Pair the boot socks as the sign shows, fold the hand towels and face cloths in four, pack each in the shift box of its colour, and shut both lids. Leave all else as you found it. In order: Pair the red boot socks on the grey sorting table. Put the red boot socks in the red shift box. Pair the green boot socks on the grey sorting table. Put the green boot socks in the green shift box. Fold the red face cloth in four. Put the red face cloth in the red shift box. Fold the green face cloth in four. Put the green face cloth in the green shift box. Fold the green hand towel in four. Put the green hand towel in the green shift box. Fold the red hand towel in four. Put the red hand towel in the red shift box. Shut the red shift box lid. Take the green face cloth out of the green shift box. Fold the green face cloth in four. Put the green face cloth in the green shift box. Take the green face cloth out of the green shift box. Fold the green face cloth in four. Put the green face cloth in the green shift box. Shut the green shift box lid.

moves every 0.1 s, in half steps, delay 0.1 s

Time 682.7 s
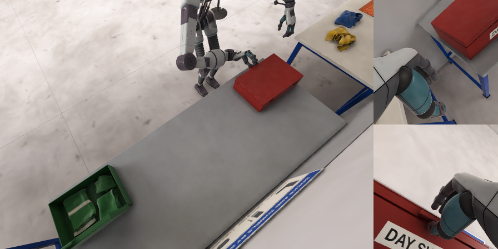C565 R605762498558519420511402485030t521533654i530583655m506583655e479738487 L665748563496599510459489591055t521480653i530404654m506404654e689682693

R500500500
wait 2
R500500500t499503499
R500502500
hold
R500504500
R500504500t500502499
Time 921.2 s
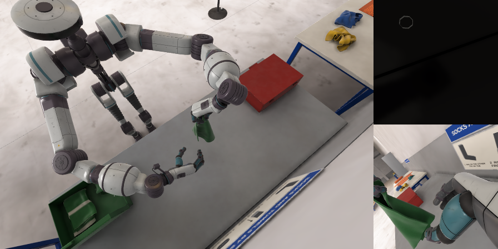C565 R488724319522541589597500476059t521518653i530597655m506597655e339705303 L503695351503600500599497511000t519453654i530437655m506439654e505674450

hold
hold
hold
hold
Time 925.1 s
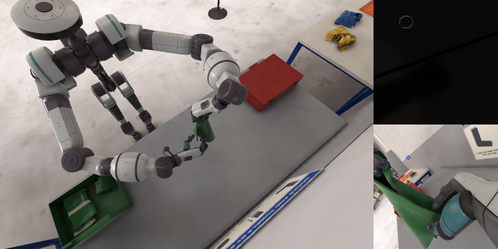C565 R495735343521540589597500477030t521533653i530583654m506585654e344712307 L503695351503600500599497511000t519453654i530437655m506439654e505674450

R501502504m500501500
hold
Rt500499500
hold
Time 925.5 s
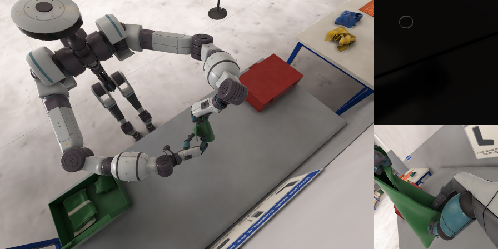C565 R495735344521540589597500477033t522531653i530585654m506585654e344712307 L503695351503600500599496511000t519453654i530437655m506439654e505674450

Rt500501500i500499500m500499500
Rt500504500i500495500m500496500
hold
Rt500504500i500495500m500496500
Rt500503500i500495500m500496500
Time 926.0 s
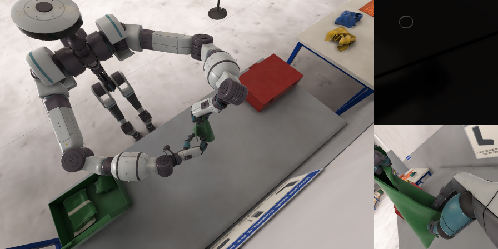C565 R496735344521540589597500477025t522535653i530581655m506581654e344712307 L503695351503600500599497511000t519453654i530437655m506439654e505674450

Rt500503500i500495500m500496500
Rt500503500i500495500m500496500
Rt500503500i500495500m500496500
Rt500503500i500495500m500496500
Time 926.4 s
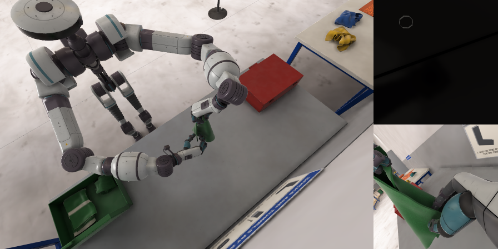C565 R496735344521540589597500477017t522538653i530575655m506577654e344712307 L503695351503600500599497511000t519453654i530437655m506439654e505674450

Rt499504500i500495500m500496500
Ri500495500m500496500
Rt500504500i500495500m500495500
Rt500504500i500494500m500495500
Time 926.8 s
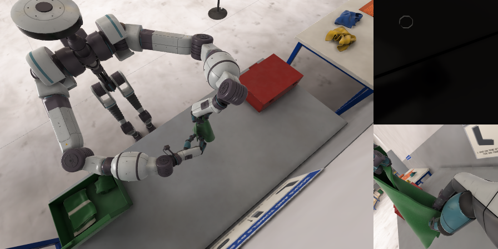C565 R496735344521540589597500477007t521542653i530569655m506572654e344712307 L503695351503600500599497511000t519453654i530437655m506439654e505674450

Rt500504500i500494500m500495500
Rt500504500i500494499m500495500
Rt500505500i500494499m500495500
Rt500502500m500495500
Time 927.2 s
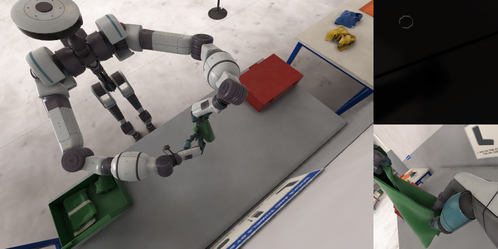C565 R496735344521540589597500477002t521543654i530565656m506566655e344712307 L503695351503600500599497511000t519453654i530437655m506439654e505674450

Ri500497499m500494499
Rt501515495i499489496m500495497
Rt503528490i499482492m501492495
Rt504537485i498476489m501490494
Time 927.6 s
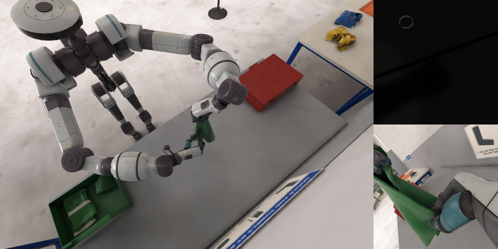C565 R496735344521540589597500477000t522544654i531564655m506564654e344712307 L503695351503600500599497511000t519453654i530437655m506439654e505674450

Ri498476489
hold
hold
hold
hold
